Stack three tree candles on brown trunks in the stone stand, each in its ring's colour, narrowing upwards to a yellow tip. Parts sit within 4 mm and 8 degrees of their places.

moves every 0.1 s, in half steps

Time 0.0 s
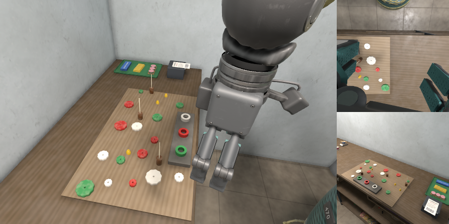C539 R528563303500600500458500409112e615482381

R500500500500500500460
R498504505500500500460
R494512513500498500460
R486528529498494501460
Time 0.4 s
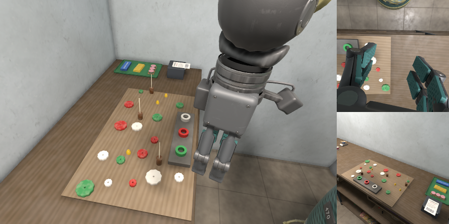C539 R527565305500600500459500409064e615482382

R476544548498492501472
R469556564500492500500e478530543
R466562571500490500500e476536548
R465566574500488500500e476538548
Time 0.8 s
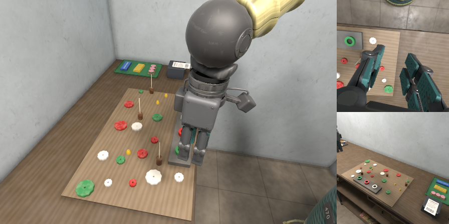C539 R520578319500600499466499406040e610488391

R465566574501488502500e476538548
R465566574501490502500e477538546
R463566575501490502500e478540543
R463568575502488499500e478542543
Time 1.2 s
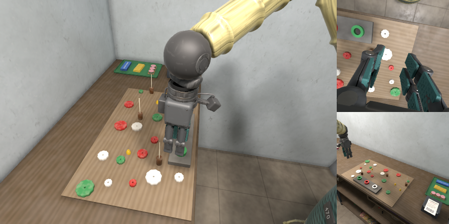C539 R513591333500600499473499404040e605497402

R465566574502488499500e477544541
R465564574501490502500e481542540
R467562569501490502500e482542537
R473552558501492502500e484536530
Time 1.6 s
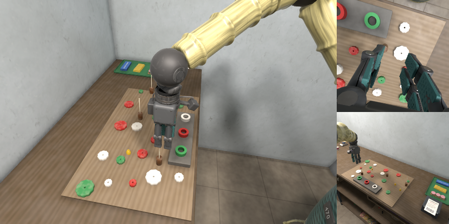C539 R505607351500600500482500402040e600507411

R478540543501494502500
R487524527501496502500
R493514516502496499500
R497506508
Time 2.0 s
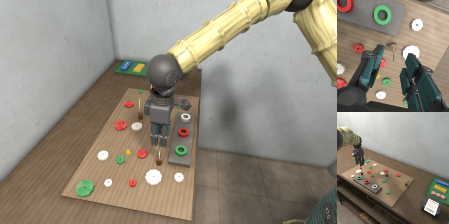C539 R502612356500600500485500401040e598511414

hold
hold
hold
hold
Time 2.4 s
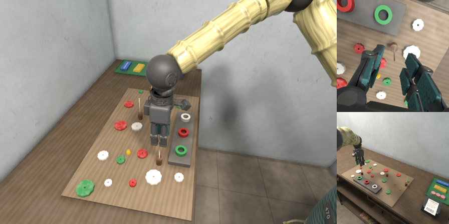C539 R502612356500600500485500401040e598511414

R500512500
R499528498
R501556497e483520505
R500576496e474528506
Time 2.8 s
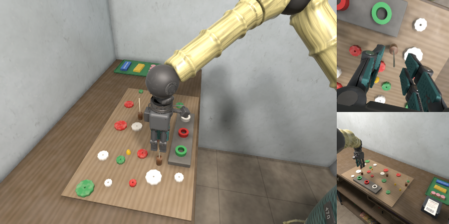C539 R502618356500600500485500401040e596514414

R503580497e473528502
R501568497e477524501
R501552497
R502540499
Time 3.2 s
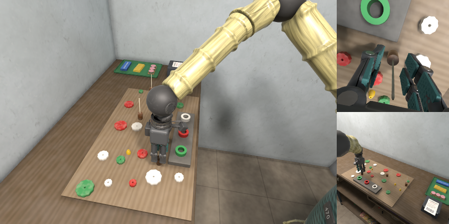C539 R502634356500600500485500401040e590519414

R502530499
R499518498
R499508498
hold
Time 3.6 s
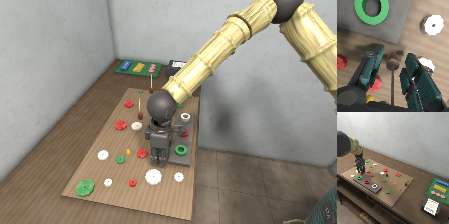C539 R502638356500600500485500401040e589520414

hold
R500498500498500501476
hold
hold
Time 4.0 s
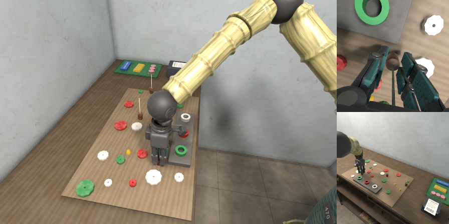C539 R502638356500600499485499401026e589521414

hold
hold
hold
R500486500502500499492
R504470500e513488501
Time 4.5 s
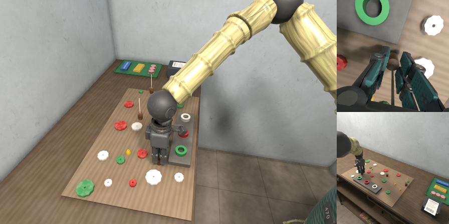C539 R502637356500600500485500401022e589520414

R520452507e533480513
R537444518e552472523
R559454530e565472535
R575476537e573478542
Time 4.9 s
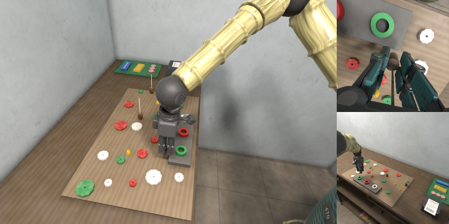C539 R510626359500600500485500401021e600515419

R569494533e561486536
R554504524e545494527
R534506515
R519504510
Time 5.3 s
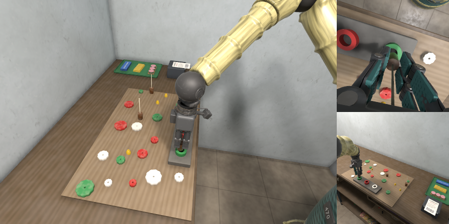C539 R522626365500600500485500401021e610513425

hold
R502500499
hold
hold
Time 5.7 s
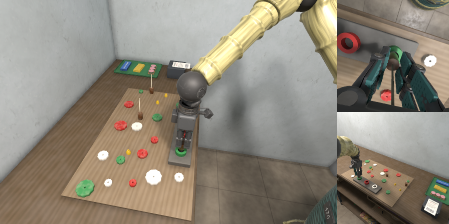C539 R523627366500600500485500401021e611513425

hold
R499502498
R499506496
R499508496
R501508497
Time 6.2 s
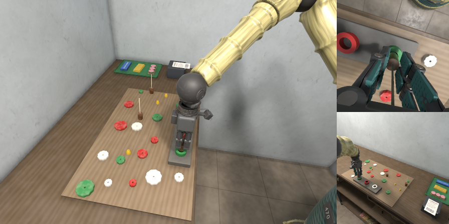C539 R523628365500600500485500401021e610513425

R502510499
R500510500
R500510500
R500510500
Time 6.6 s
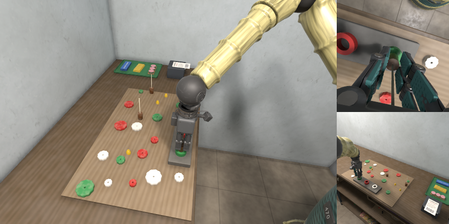C539 R523630365500600500485500401021e609513425

R502510499
R499510498
R499508498
R500506500
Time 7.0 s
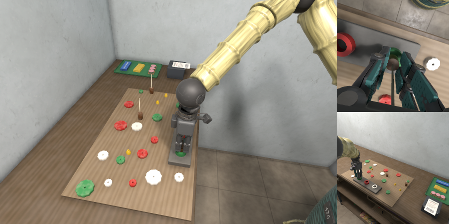C539 R523632365500600500485500401021e608514424

R500504500
hold
hold
R500502500500502500514
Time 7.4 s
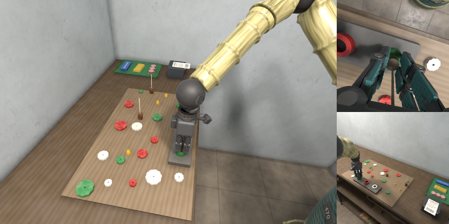C539 R523632365500600500485500401021e608514424

hold
hold
hold
R500492500e504502505
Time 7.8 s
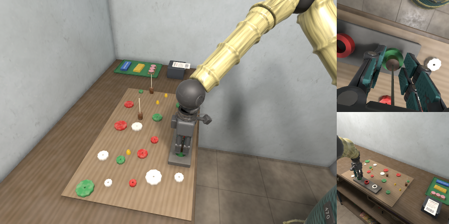C539 R523633365500600500484500401036e608514424

R496480501e509500505
R479472506e503500501
R452468515e488504496
R429468528500498500504e477510496
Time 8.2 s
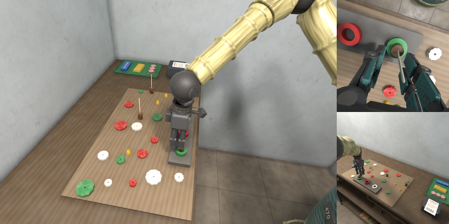C539 R516626368500600500484500401035e608515425

R418466543e475516497
R422462559e482518503
R433456571e492516507
R439454580e498514512
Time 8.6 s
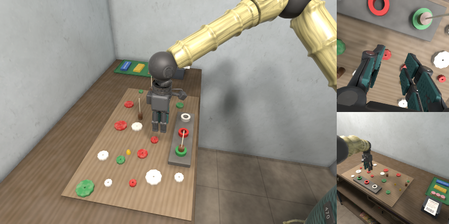C539 R500617381500600500485500401039e604518425

R443458585e496518512
R443466589e491520510
R443476591e484524508
R443484591e479528506
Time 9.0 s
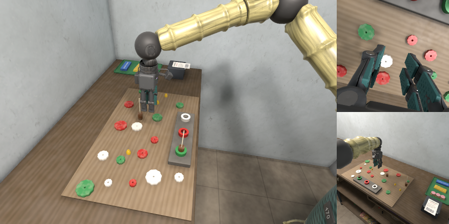C539 R488611401500600499485499401039e601523428

R443494591e474532504
R451500577e473530502
R463504560e478524500
R476504537e485516500
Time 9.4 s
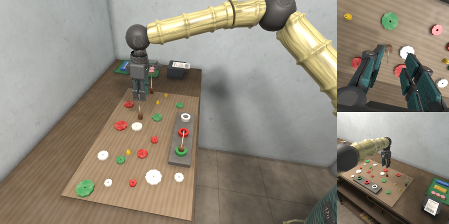C539 R478611416500600499485499401039e596530428

R485502521e491510499
R491500510
hold
hold
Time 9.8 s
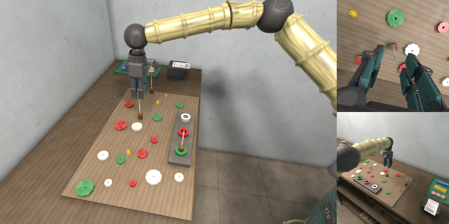C539 R476611419500600499485500401039e594531428

hold
hold
hold
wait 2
R501512497
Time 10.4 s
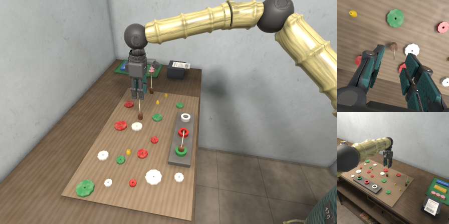C539 R477611418500600500485500401039e594531428

R500530496
R501558497
R499578498e489530511
R499580498e487534511
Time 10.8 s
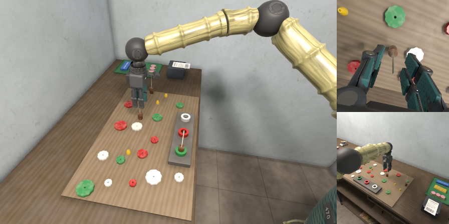C539 R477622418500600500485500401039e592535429

R501570497e488528509
R501554497e491522506
R501540497e493518505
R500528500
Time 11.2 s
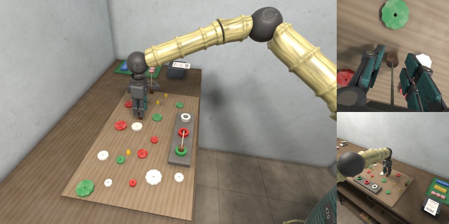C539 R477636418500600500485500401040e590540431

R500518500
hold
R501502497
R499500498500500500477
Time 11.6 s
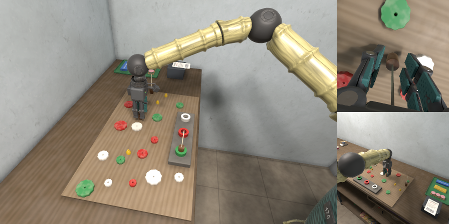C539 R477638418500600500485500401039e590541431

hold
hold
hold
R502498499
R502498499501500502491
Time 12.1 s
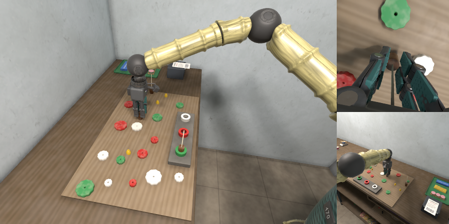C539 R477638418500600500485500401022e590541431

hold
hold
hold
R499488498
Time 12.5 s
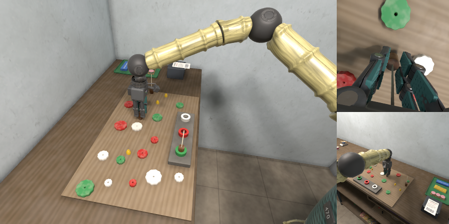C539 R477637418499600500485500401021e590541431

R503476497
R521464488
R541462478e533468508
R563462464e551460514
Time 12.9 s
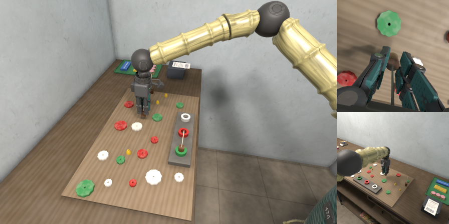C539 R483630414499600500485500401021e595536431

R582472453499500498500e560458517
R592478449e565458517
R594484448e562462516
R594488448e561464513
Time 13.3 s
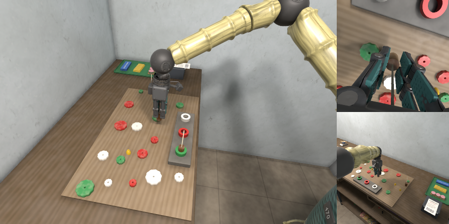C539 R500626405499600500485500401021e609526435

R591490447e558468512
R590494450e556474510
R585500454e549478509
R567504463e536486505
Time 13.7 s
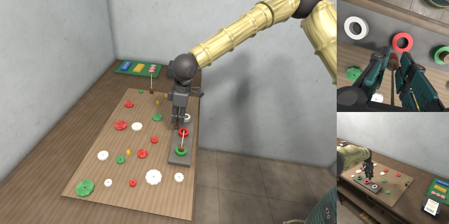C539 R519625394499600500485500401021e621520437

R547504473e523492504
R528504483
R515504490
R507502495
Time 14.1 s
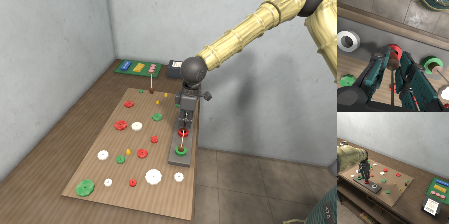C539 R526626390500600500485500401021e625519438

hold
hold
hold
R501502497
R501506497
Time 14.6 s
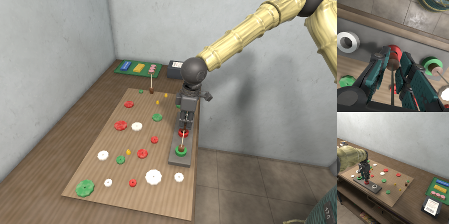C539 R527626390500600500485500401021e625519438

R502508499
R500508500
R500510500
R500510500
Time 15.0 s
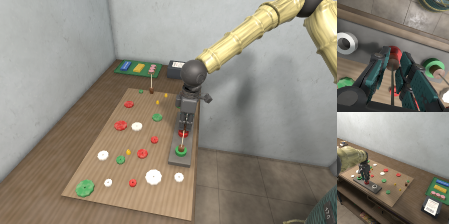C539 R527629390500600500485500401021e624519438

R499510498
R499510498
R500510500
R500510500
